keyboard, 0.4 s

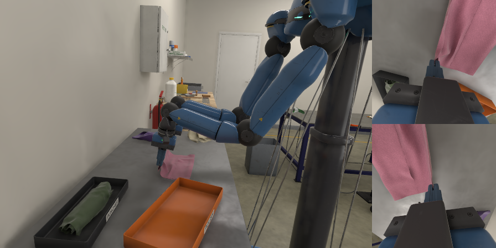R -63 407 1137, -15 99 1, -99 -15 8, 2. L -89 407 929, -15 99 1, 98 16 -8, 2. Base. Camera 469, 1 24 97, 100 -5 0

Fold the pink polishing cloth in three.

R> d39 r12 s4 j2 z2 L> d40 r12 s4 j3 z2
